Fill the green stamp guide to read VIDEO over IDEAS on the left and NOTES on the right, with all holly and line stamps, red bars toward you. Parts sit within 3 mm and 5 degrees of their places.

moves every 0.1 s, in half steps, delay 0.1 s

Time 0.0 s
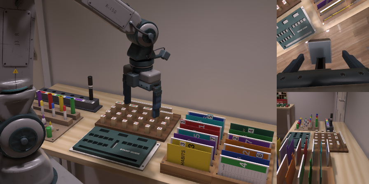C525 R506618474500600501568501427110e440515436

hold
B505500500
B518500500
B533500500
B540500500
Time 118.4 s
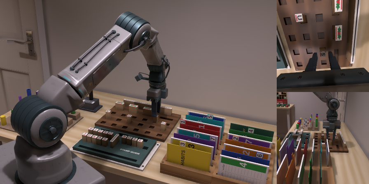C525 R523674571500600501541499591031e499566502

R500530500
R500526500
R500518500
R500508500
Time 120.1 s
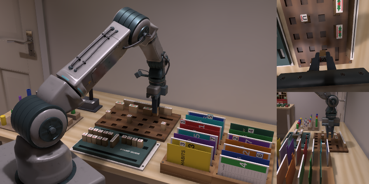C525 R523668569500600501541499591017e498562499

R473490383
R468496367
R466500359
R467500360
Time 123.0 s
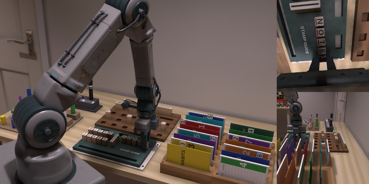C525 R511679518500600501540499592022e496543479

hold
R500494500
R500484500
R500468500
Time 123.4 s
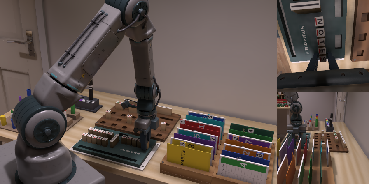C525 R511679518500600501540499592026e496542479

R500458506
R501462524
R503476548500500500505e487500516
R504490586e496520541
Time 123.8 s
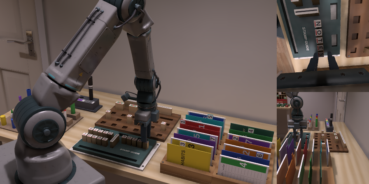C525 R512671521500600501540499591026e494539476

R505498615
R509500633
R509500639
R507500640
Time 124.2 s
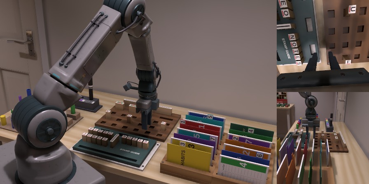C525 R513671544500600501540500592031e494545486

R507500640
R509502639
R509504633
R507510615
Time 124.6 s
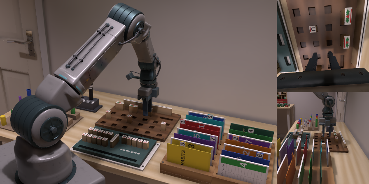C525 R514671572499600500540500592031e494559501

R506512590501502499500
R504510555
R501506527
hold
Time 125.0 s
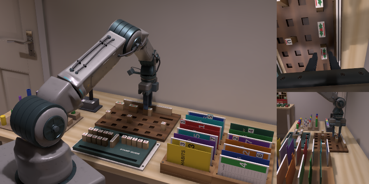C525 R514673587499600500541500591031e492573512

hold
hold
R501508499
R500516500
R500526500
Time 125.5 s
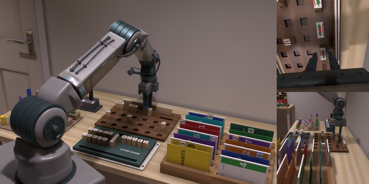C525 R514674588500600501541499591031e492574512

R500530500
R501526499
R500518500
R500508500
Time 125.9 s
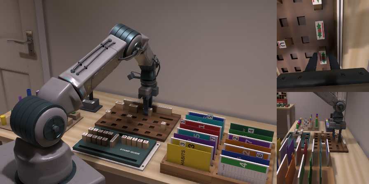C525 R515679588500600501541499591031e492578513

R500504500500500500479
hold
hold
hold
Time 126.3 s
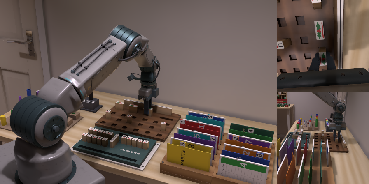C525 R515680588500600501541499591017e492578514

hold
R500496500
R500488500
R500468500
R500452497
R499442490
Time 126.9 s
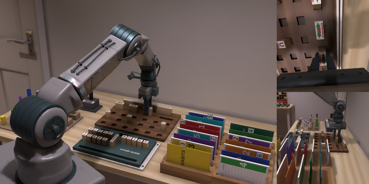C525 R515678588500600501541499591017e492577513

R497444477
R494458446
R490474411
R487490377
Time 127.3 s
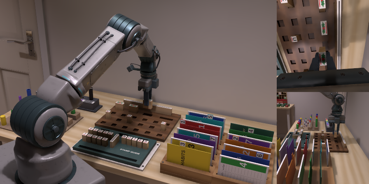C525 R514667583500600501541499591017e492567508

R484496360
R481500352
R480500353
R483502367
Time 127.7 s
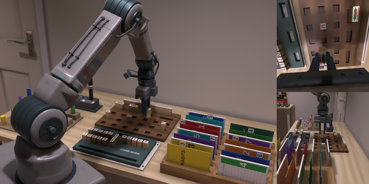C525 R511666557500600501541499591017e492549493

R487508385
R491520424
R494532458
R499538484
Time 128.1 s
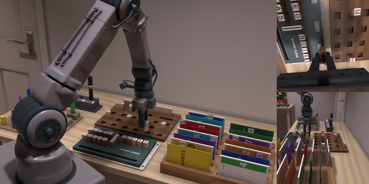C525 R509668534500600501541499591017e491540482

R500536497
R500524500
R500514500
hold
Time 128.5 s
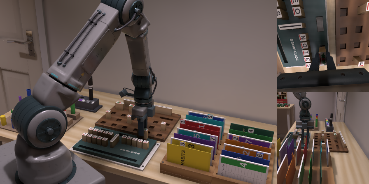C525 R509674532500600501541499591017e493543484

hold
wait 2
R500504500
R500506500
R500510500500498500500
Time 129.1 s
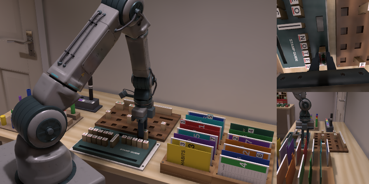C525 R508675532500600501541499591017e493543485

R500510500
R500512500
R500510500
R500510500
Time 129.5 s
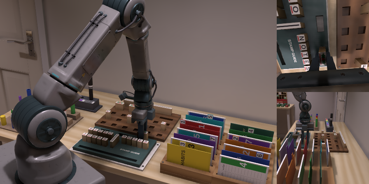C525 R508678532500600501540499592017e494545486

R500510500
hold
hold
hold
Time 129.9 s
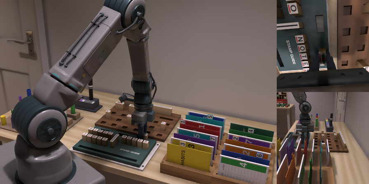C525 R508679532500600501540499592017e494546487

R500500500500500500510
R500500500500500500509
hold
hold
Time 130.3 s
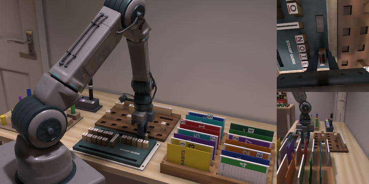C525 R508679532500600501540499592026e494546487

R500496500
R500490500
R500478500
R499462501
R494458514
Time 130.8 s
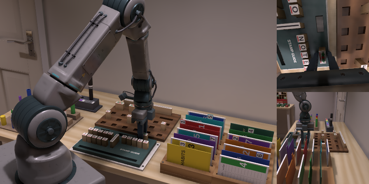C525 R508677532500600501540499592026e493545486

R487468535
R475484568500500500505
R464494602
R454498626
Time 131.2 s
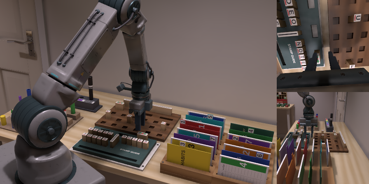C525 R505671542500600501540499592031e491543486

R451500634
R451500637
R450500639
R450502639
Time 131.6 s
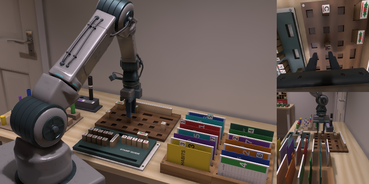C525 R495671568500600500540500592031e486552501

R449504636
R455506625
R464510605501502501500
R476512572
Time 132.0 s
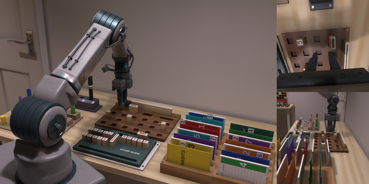C525 R485672594500600500540500592031e479567516

R487508538
R494504514
hold
hold
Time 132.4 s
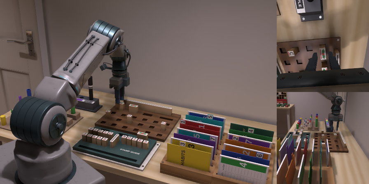C525 R482673602499600500541500591031e476576522

hold
hold
R500506500
R500516500
R500526500
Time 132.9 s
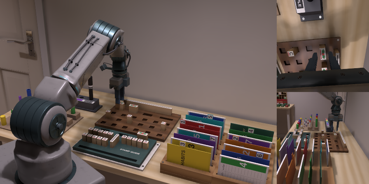C525 R482674602499600501541500591031e476576522

R500530500
R501526499
R501518499
R501508501
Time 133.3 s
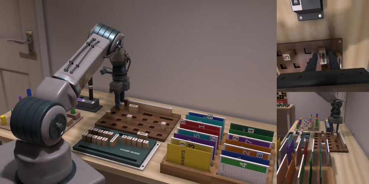C525 R482679602499600501541500591031e476579523

R500502500500500500479
R500500500
hold
hold
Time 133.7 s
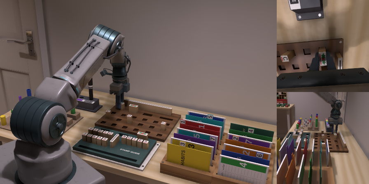C525 R482680602499600501541500591017e476580524

hold
R500494500
R500486500
R500468500
R500452497
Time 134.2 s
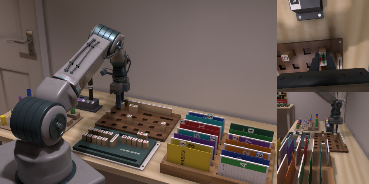C525 R482679602499600501541500591017e476579524

R500442492
R501444479
R504460453
R508476424
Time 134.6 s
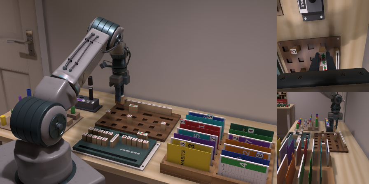C525 R482669600499600501541500591017e476572520

R511490392
R512496377
R512500371
R512500371
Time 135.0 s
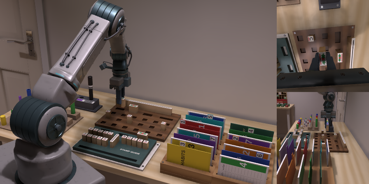C525 R484666581499600501541499591017e479556509

R512500371
R511500373
R511502384
R508508401
